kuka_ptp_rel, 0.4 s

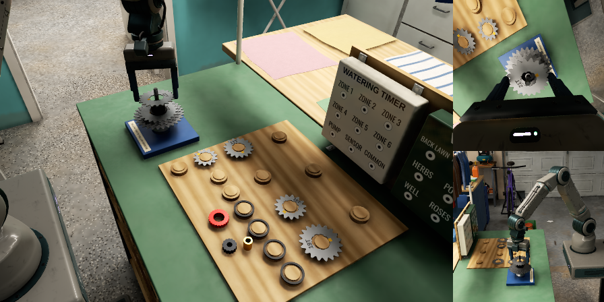R joints -27 25 9 104 -10 57 -25, 461 248 983, -4 -12 -99, -91 40 -1, 83. Torso joints 516. Base. Camera 230 -464 1461, 39 63 -67, 86 -51 1

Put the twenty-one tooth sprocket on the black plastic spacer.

PTP_REL {A1 -0.06, A2 0.45, A3 -0.04, A4 0.28, A5 -0.14, A6 -0.70, A7 0.18}
GRIP(73.3)
